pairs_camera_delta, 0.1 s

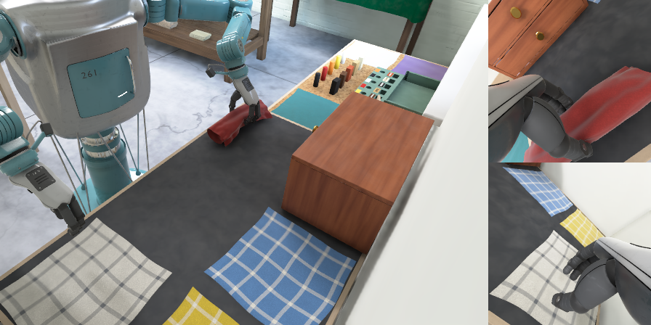R -366 119 710, -6 74 67, 82 42 -40, 36, tips 15 22 125, 21 72 125, 4 72 125. L -7 -152 1135, -20 65 73, -79 -55 27, 49, tips 14 -5 124, 22 -68 126, 4 -70 125. Base. Camera 687, 6 -74 -67

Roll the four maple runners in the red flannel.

R: position x=+0 y=+0 z=+0 grip=+1 thumb thumb_x=+0 thumb_y=+0 thumb_z=+0 index index_x=+0 index_y=+0 index_z=+0 middle middle_x=+0 middle_y=+0 middle_z=+0 | L: position x=-5 y=-6 z=-2 rotation rx=+3.5 ry=-2.9 rz=+3.6 grip=-28 thumb thumb_x=+2 thumb_y=-19 thumb_z=-1 index index_x=-1 index_y=+14 index_z=-4 middle middle_x=+1 middle_y=+4 middle_z=-1 | base forward=+0 left=+0 turn_left=+0.0
